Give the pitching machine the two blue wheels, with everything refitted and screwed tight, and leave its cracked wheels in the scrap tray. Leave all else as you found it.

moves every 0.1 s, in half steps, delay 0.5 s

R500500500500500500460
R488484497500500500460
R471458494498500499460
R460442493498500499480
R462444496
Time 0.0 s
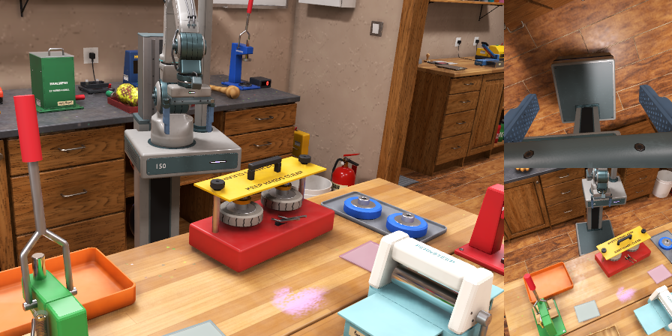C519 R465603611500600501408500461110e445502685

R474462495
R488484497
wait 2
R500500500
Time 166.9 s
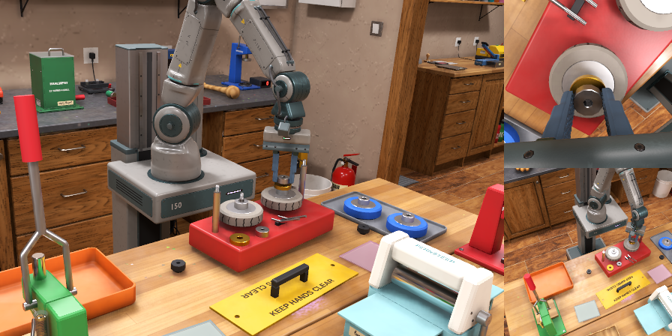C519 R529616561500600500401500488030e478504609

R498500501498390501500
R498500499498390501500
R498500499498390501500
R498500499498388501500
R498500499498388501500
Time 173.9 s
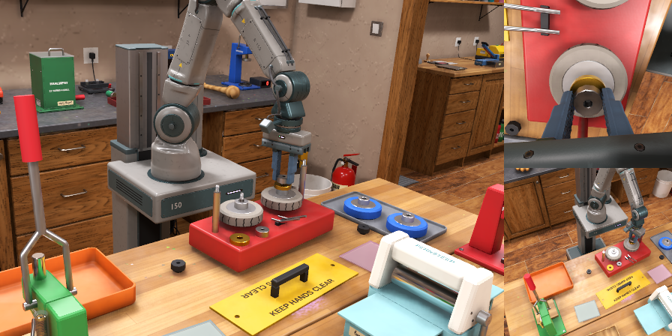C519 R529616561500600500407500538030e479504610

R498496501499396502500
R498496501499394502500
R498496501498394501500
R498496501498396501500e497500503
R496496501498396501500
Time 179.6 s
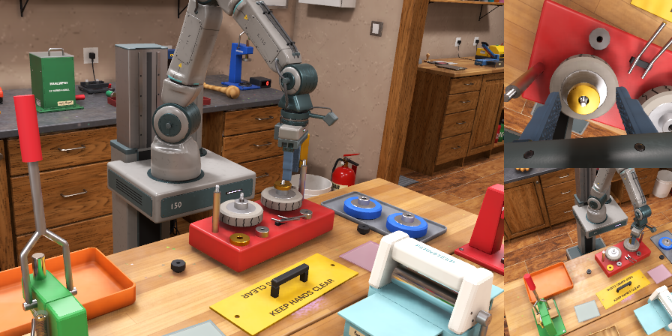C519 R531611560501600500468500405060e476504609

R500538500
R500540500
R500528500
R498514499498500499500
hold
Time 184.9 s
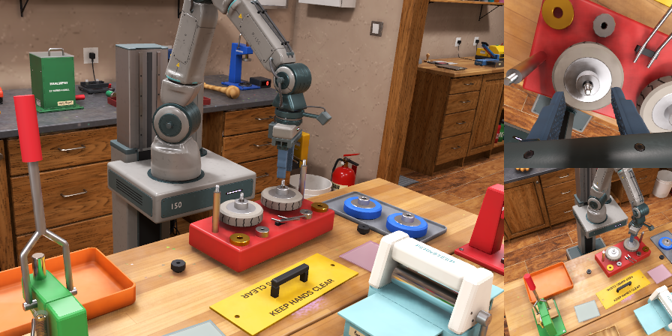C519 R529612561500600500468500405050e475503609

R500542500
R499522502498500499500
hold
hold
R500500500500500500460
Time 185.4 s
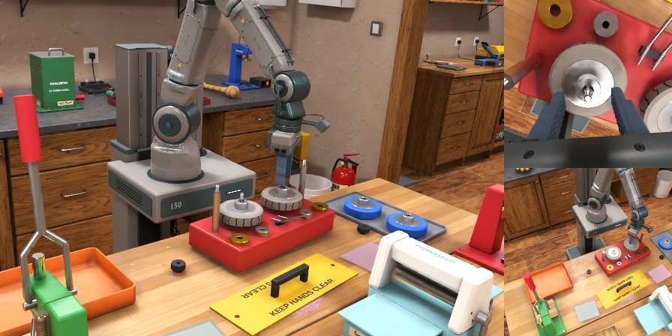C519 R529620561500600500468500405050e482505608

R500500500500500500460
R500500500500500500465
hold
R500496500
R500476500
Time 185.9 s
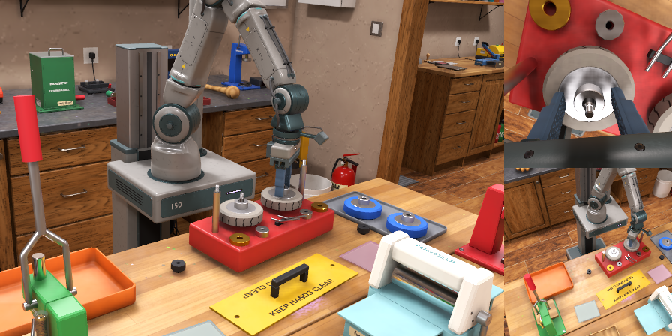C519 R529624561500600500468500405049e484506608

R500452500
R500438500
R500436500
R500436500
R498442501
R498464499
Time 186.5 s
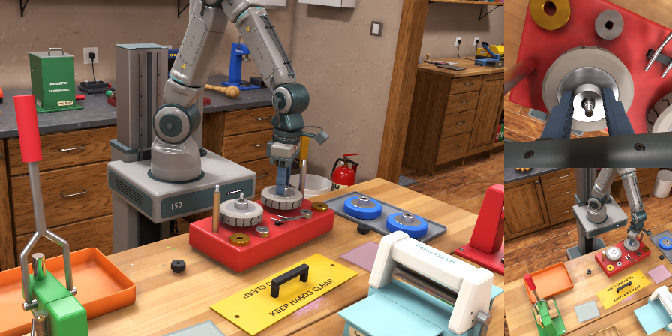C519 R529621561500600500468500405031e480505609

hold
R502498499
hold
R496494499
R479478494500504500500
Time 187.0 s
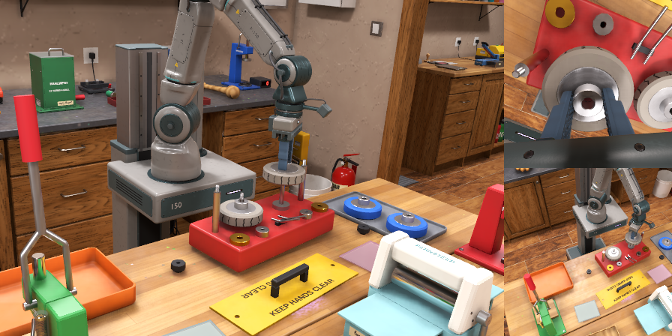C519 R529605561500600500468500405031e471502611

R454462487500506500500
R423470477500508500500
R403490467500510500500
R394506465500510500500
R392510462500510500500
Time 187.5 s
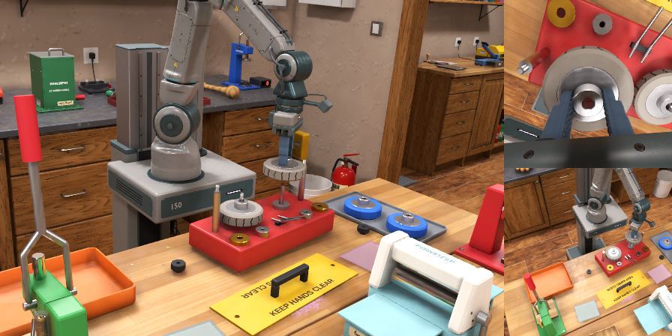C519 R528604561500600500468500405031e469502611

R393512460499510502500
R396514457499510502500
R397514451499510502500
R398512447500510500500
R401514444500510500500
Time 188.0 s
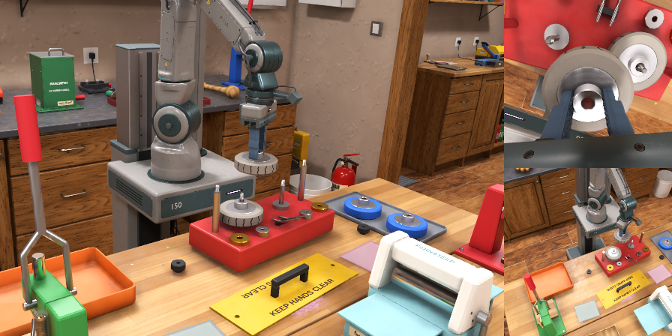C519 R505601553500600500460500408031e453501613

R404514442499510502500
R407514439499510502500
R408514435499510502500e580512437
R409514429499510502500e582522419
R412514426499510502500
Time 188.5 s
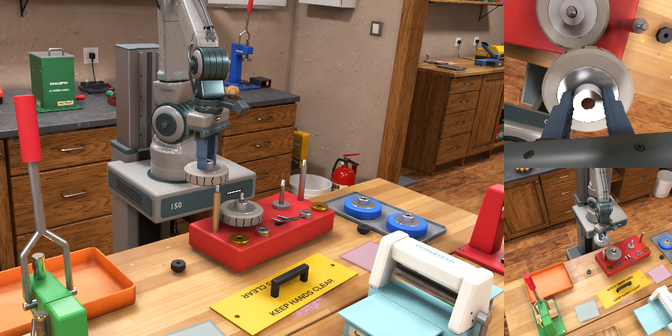C519 R478605540501600500452501412031e454501611

R415516425499510502500
R417516423500510500500
R423514419500510500500
R425514417498510499500
R430514414498510499500e487556403
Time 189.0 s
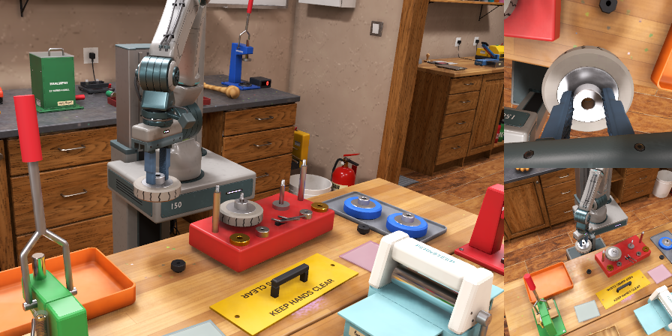C519 R453609522500600500444500417031e472506593

R433514413499510502500
R436514408499510502500
R439514406498510499500
R441514405498510499500
R445514404498510499500
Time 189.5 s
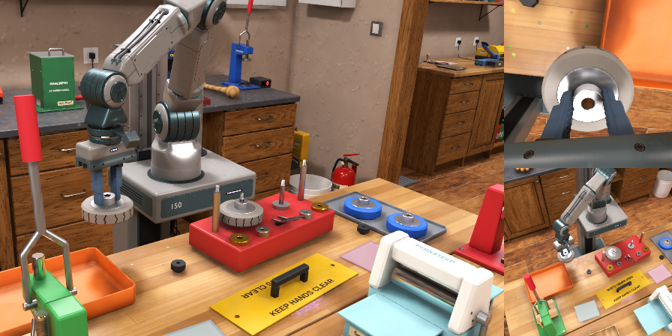C519 R432613500501600500436501423031e473519565

R447520405500510500500e442592430
R452530410498510501500
R468542435498510501500
R481542462498508499500
R494524484
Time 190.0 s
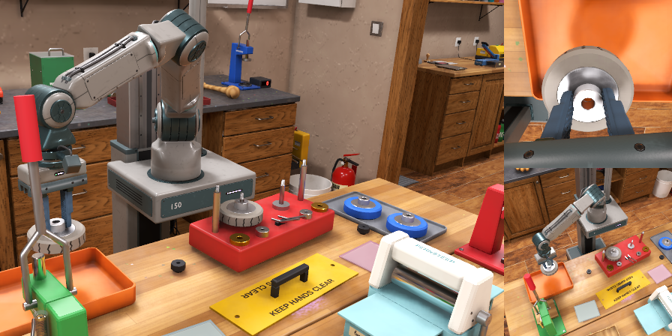C519 R415618475500600500429500429031e461538542

hold
hold
hold
hold
hold
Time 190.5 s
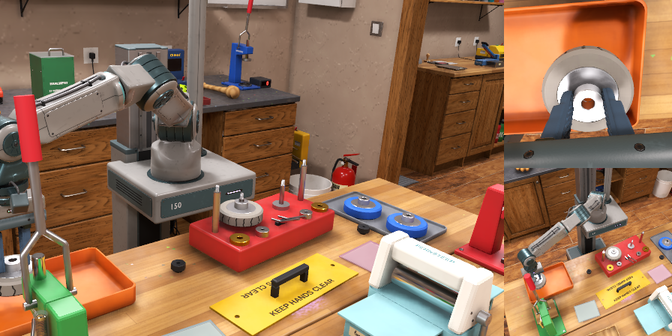C519 R405627457500600500424500435031e450557531

R499520504
R498542506
R499552504
R501544502
R501534502
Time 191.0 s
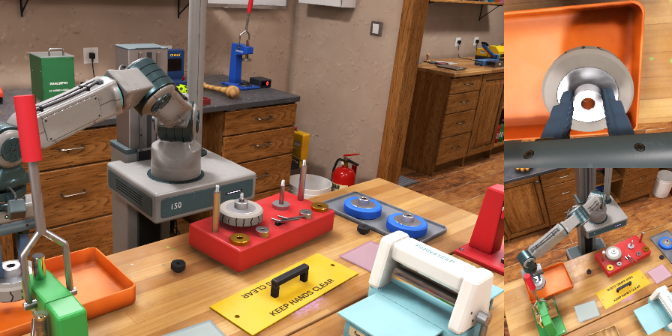C519 R405628457500600500424500435031e450556531

R500524500500500500515
R500510500
hold
hold
hold
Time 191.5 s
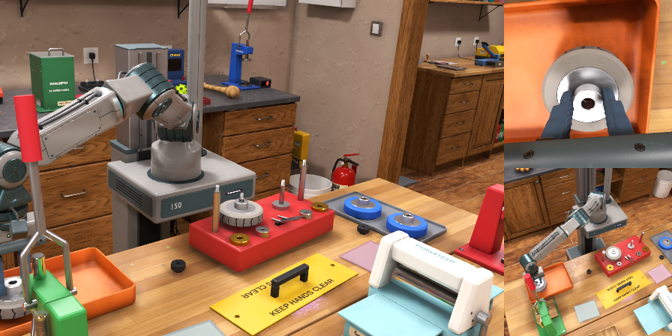C519 R405639458500600500424500435031e451560530

hold
hold
hold
R503470503500500500504
R514442510
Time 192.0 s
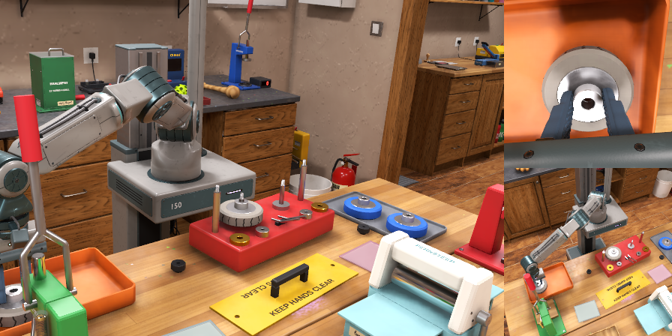C519 R405641458500600500424500435046e451560530

R542436530e549442526
R569448550
R582458562
R583464566
R584466565
R586466563e565440564
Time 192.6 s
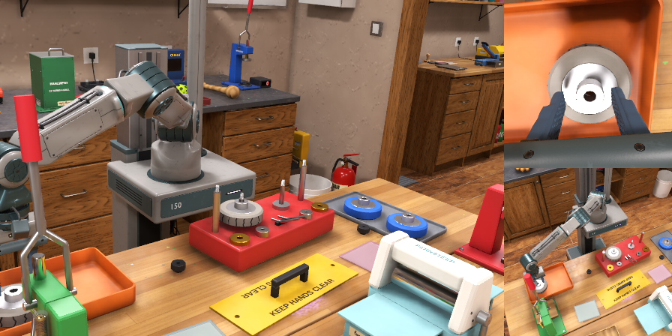C519 R407633460500600500424500435050e455553533

R586466565e562446567
R586466565
R584466565
R584466565
R586466565e533456582
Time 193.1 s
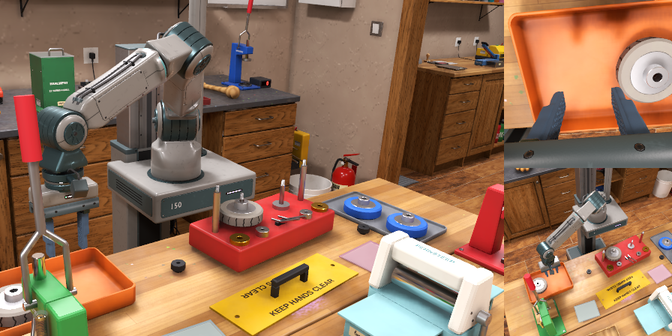C519 R429622476500600499424500435050e474533549

R584466565
R586466563
R584466563
R584466565
R586466565e492472581
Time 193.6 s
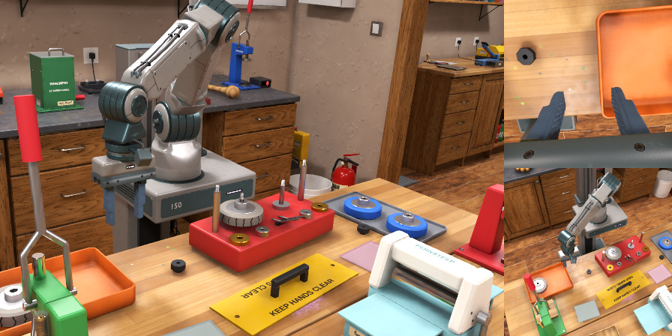C519 R452613494500600499424500435050e485519571

R584466565
R586468563
R586472565500500500500
R584484565
R574520556
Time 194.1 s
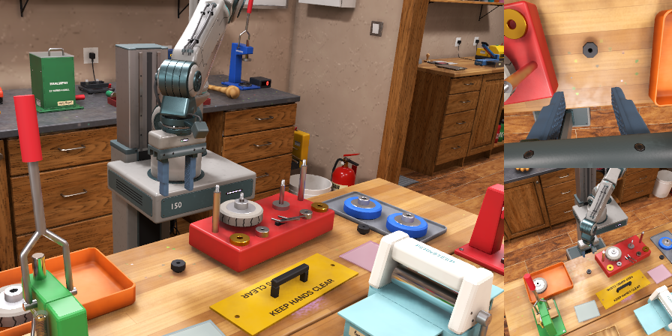C519 R475604512500600500424500435050e485509594

R559556543e530506510
R536568527e548512501
R517558513
R501534502
hold
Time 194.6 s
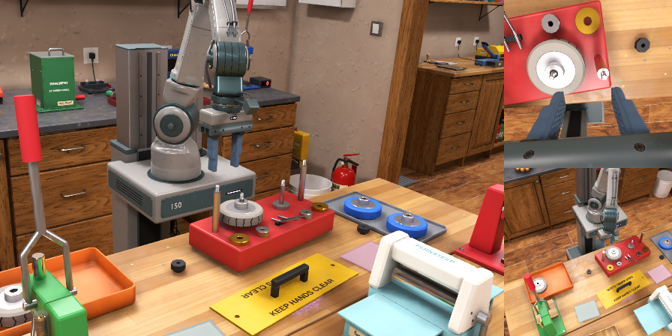C519 R497598530500600499424499435050e477504608

R500500500
hold
hold
hold
R500518500
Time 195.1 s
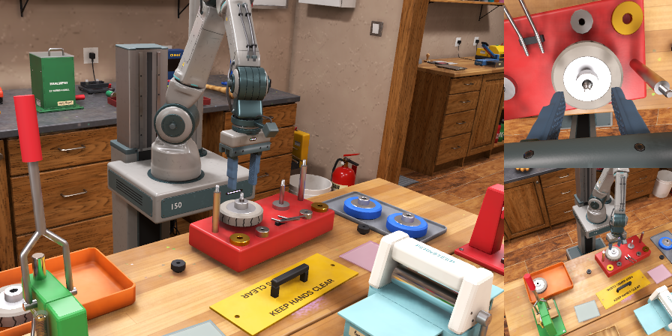C519 R504612535500600500424500435050e485506607

R502538501
R502546501
R501544502
R499534502
R500524500
R500514500
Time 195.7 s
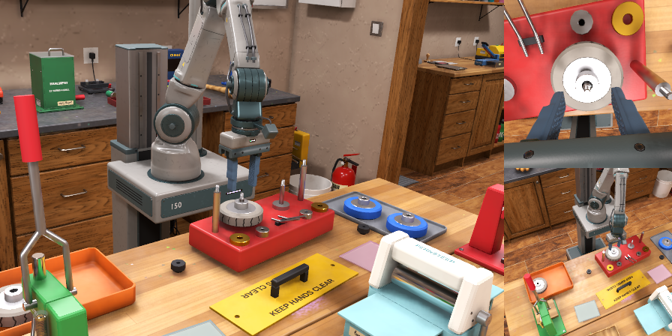C519 R504614535500600500424500435050e488507606

hold
hold
R500498500500500500460
R500498500500500500460
R500500500500500500465
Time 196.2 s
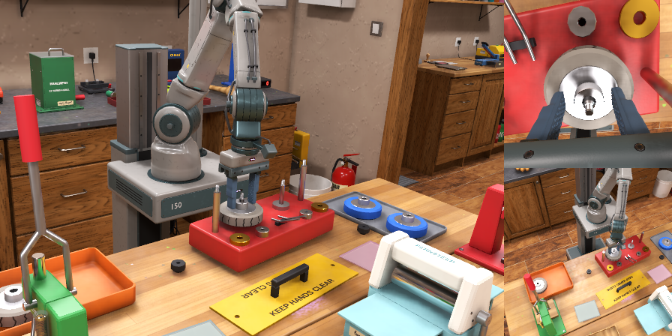C519 R504624536500600500424500436050e493510603

R500500500
R500496500
R500476500
R500452500
R500438500e466484524
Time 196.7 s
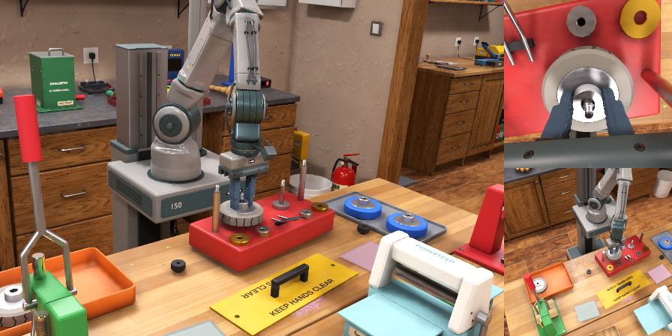C519 R504624535500600500424500436032e493510603

R500438500
R500436500
R500440500
R500464500
R500488500
hold
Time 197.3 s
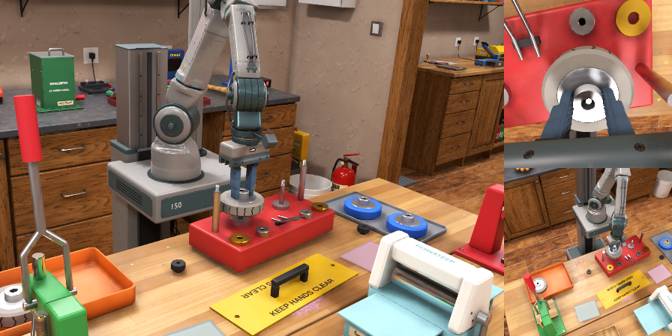C519 R504614535500600500424500435032e486507607

hold
R498466499
R495434495
R478418483
R458422470
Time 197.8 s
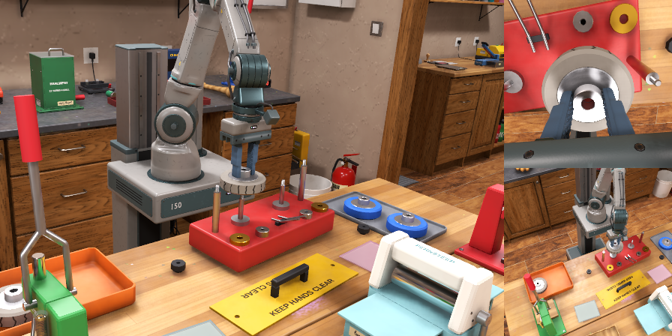C519 R504605535500600500424500435032e480505609

R438456454
R420496443e543510479
R416522437e566516464
R418532436
R416536437
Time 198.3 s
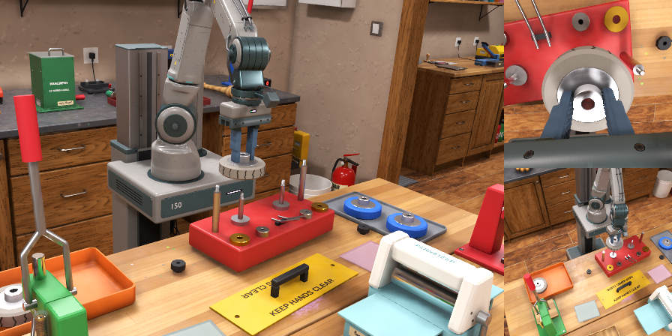C519 R501591533500600500424500435032e469503609

R418536438
R418536438
R417536440500498500500
R417536440e507538415
R418536438
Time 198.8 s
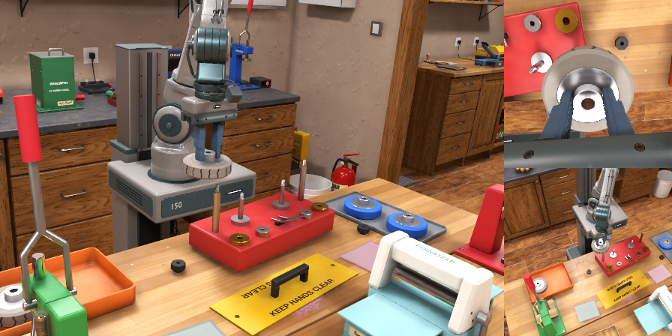C519 R480593517500600500424501435032e483507598

R419536438
R418534438
R419536440
R423540441e470552421
R430552445
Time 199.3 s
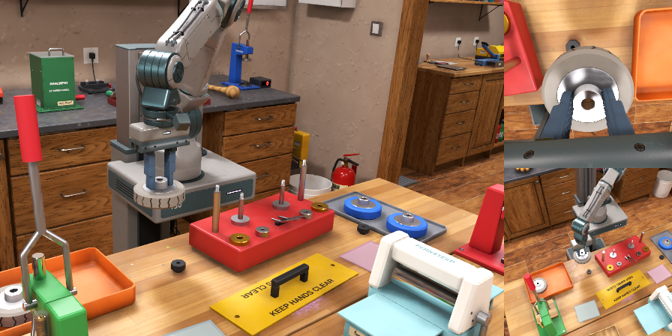C519 R458603500501600501424501435032e485517575

R440564453
R460564470
R483554485
R497528495
hold
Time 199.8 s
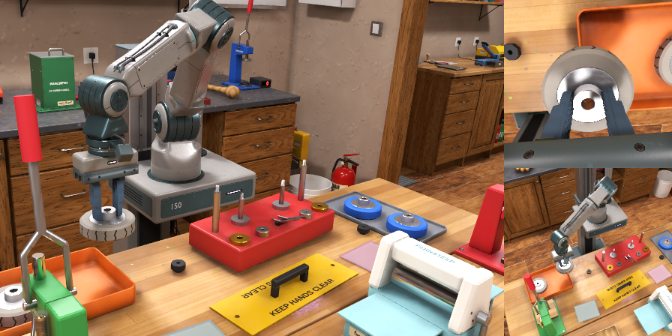C519 R436615483501600501424501435032e477530553

hold
R502498501
hold
hold
R505518504
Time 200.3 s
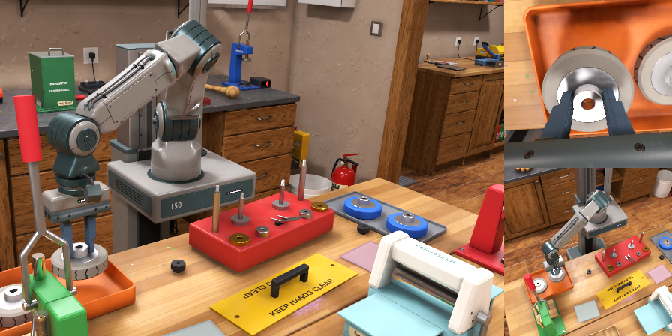C519 R429628477500600500424500435032e473537545

R509542505
R508550502
R502544501e507524483
R499534502e506520487
R499524502500500500515e500512492
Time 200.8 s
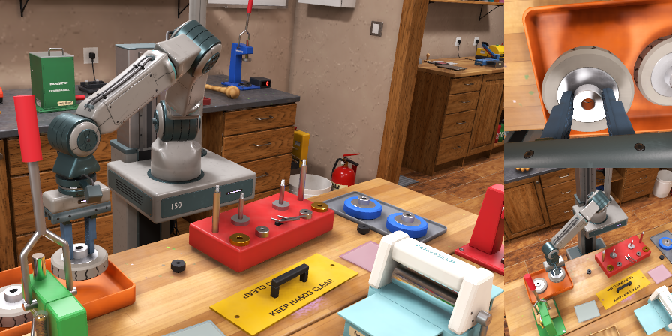C519 R429628478500600500424500435032e474537545

R500510500e499504496
Re501500498
hold
hold
hold
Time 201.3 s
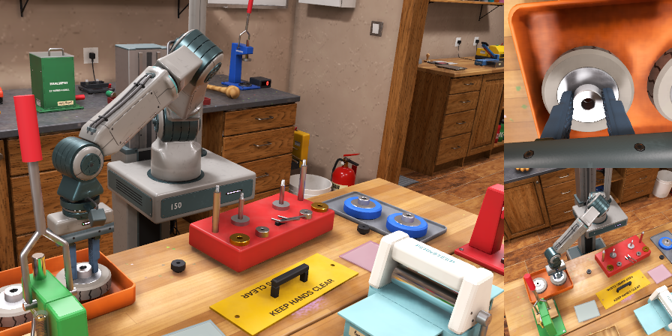C519 R430641478500600500424500435034e475542542

R500468500500500500504
R508438502
R536426506
R568436510
R594460513
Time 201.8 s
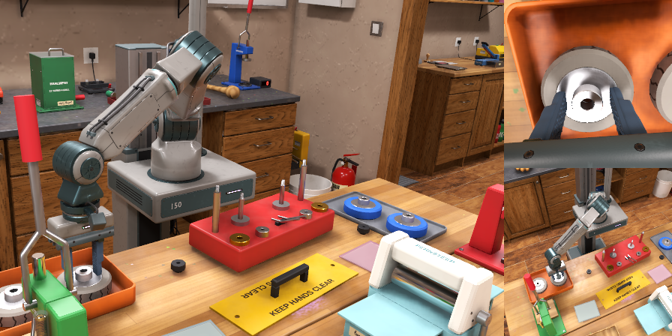C519 R430641478500600500424500435047e475542542

R604484514e560484539
R609498518
R611502518
R608502521
R608504523
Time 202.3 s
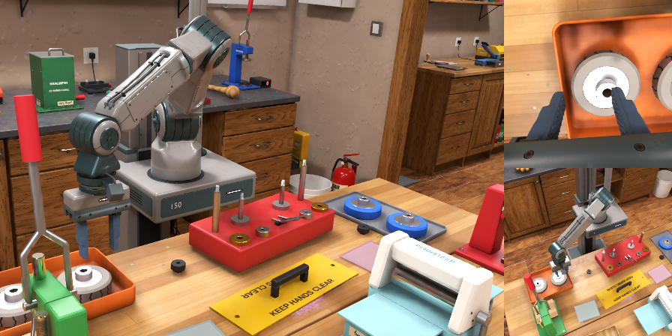C519 R443626480500600500424500435051e481533551

R610504524e551498539
R609504528e553502540
R608504530
R607502532
R607502534
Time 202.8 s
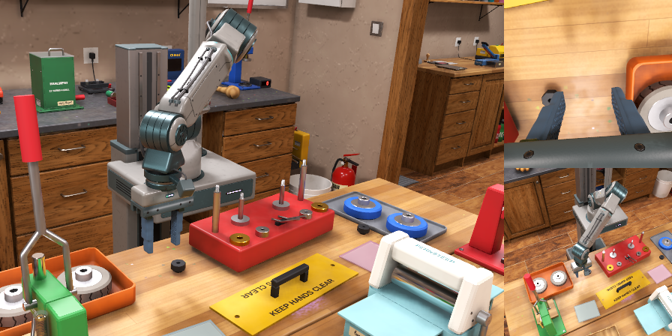C519 R473626486500600500424500435051e495530562

R606504537
R603504539e540506542
R603504541e542510543
R602504545
R601502547
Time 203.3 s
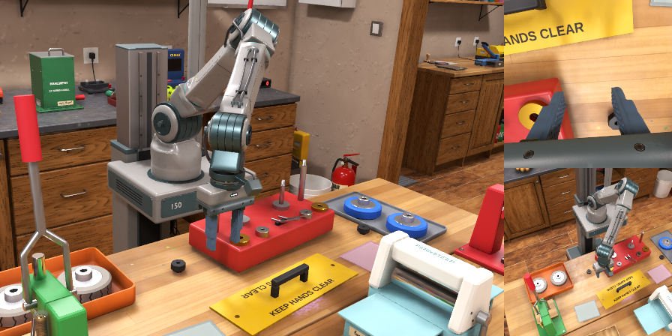C519 R502627494500600500424500435051e508530573

R601502548
R600504550e534514541
R598504552e534516543
R597504556e531516540
R594502557e529514539
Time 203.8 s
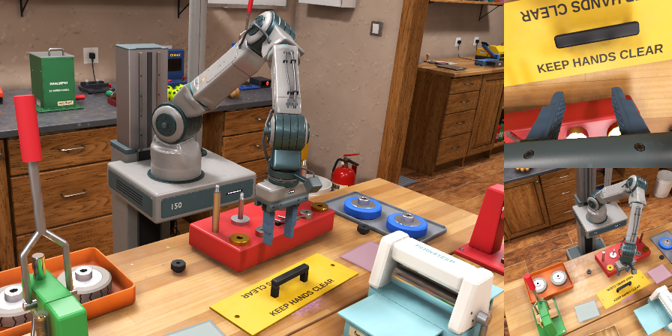C519 R530628506500600500424500435051e518532585

R594504559e527516538
R593504561e527520537
R591504562
R590504564
R590502566
